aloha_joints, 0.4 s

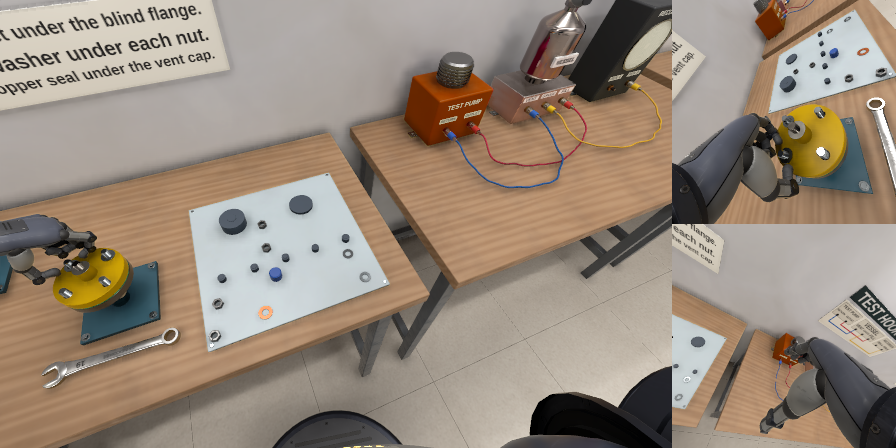R joints 132 59 -86 101 -86 98 -138, 479 -292 509, 0 0 -100, 100 0 0, 96, tips 15 -12 123, 21 106 124, 4 106 125, -13 107 122, -28 104 102. L joints 80 81 -96 93 118 -48 -54, 488 412 106, 0 0 -100, -62 78 0, 20, tips 17 -23 107, 17 -71 107, 6 -44 74, -10 -41 63, -21 -39 58. Torso joints 745. Camera 124 -13 603, 60 -10 -79, -17 -99 0
[1.404, 1.415, -1.681, 1.628, 2.057, -0.842, -0.942, 0.21, 0.017, -0.023, 0.107, 0.017, -0.071, 0.107, 0.006, -0.044, 0.074, -0.010, -0.041, 0.063, -0.021, -0.039, 0.058, 2.301, 1.034, -1.497, 1.762, -1.500, 1.706, -2.406, 1.00, 0.015, -0.012, 0.123, 0.021, 0.106, 0.124, 0.004, 0.106, 0.125, -0.013, 0.107, 0.122, -0.028, 0.104, 0.102, 0.745]

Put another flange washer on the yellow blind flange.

[1.439, 1.417, -1.652, 1.655, 2.029, -0.892, -0.890, 0.21, 0.017, -0.023, 0.107, 0.017, -0.071, 0.107, 0.006, -0.044, 0.074, -0.010, -0.041, 0.066, -0.021, -0.039, 0.059, 2.300, 1.035, -1.497, 1.762, -1.500, 1.706, -2.407, 1.00, 0.015, -0.012, 0.123, 0.021, 0.106, 0.124, 0.004, 0.106, 0.125, -0.013, 0.107, 0.122, -0.028, 0.104, 0.102, 0.745]
